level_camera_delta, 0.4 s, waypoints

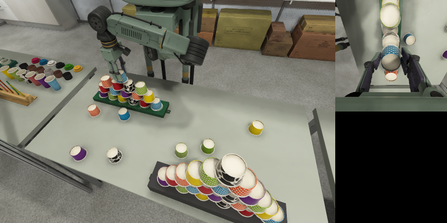R -258 479 624, 0 100 0, -34 0 -94, 51. Base. Camera 1517, -5 78 62, 100 7 0

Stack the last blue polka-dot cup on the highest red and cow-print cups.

R499512501500500501511
